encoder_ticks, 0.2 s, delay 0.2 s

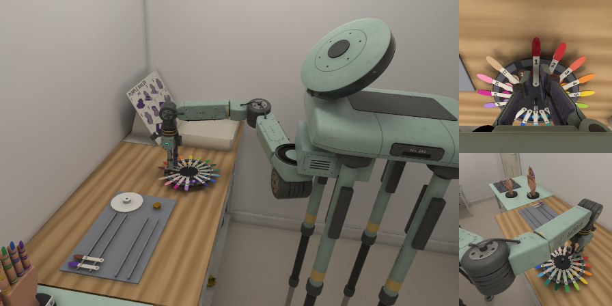R joints 74 105 -96 86 -74 88 13, 705 -289 61, -4 0 -100, -3 -100 0, 17. Torso joints 618. Base. Camera 358 928 853, 7 -86 -50, -99 -12 7
2889,3240,961,3030,1204,3048,2191,17,618,0,0,2048

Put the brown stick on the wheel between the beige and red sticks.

2828,3280,989,3063,1245,3075,2289,17,618,0,0,2048
